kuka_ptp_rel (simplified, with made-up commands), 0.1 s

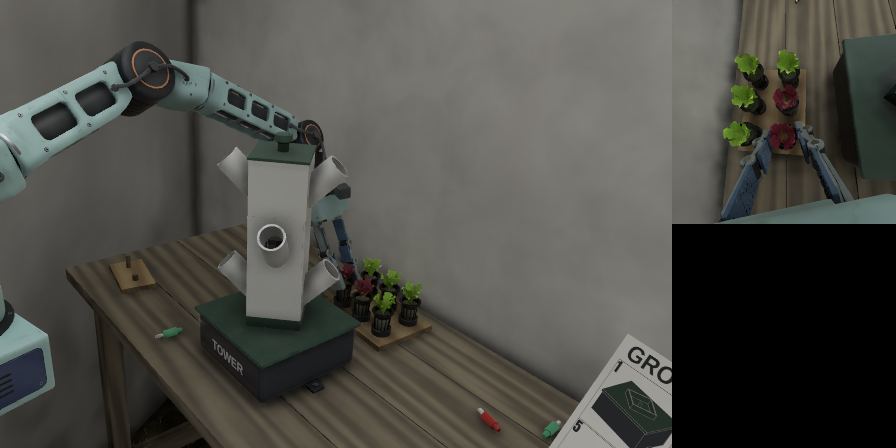R joints -13 70 -33 56 5 58 88, 689 -139 79, 1 -44 -90, -100 1 -1, 38. Torso joints 333. Base. Camera -216 -713 653, 76 51 -40, 58 -81 7

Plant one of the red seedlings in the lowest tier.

PTP_REL {A1 -0.30, A2 -1.89, A3 -0.07, A4 1.26, A5 -0.47, A6 0.09, A7 -1.34}
GRIP(37.8)
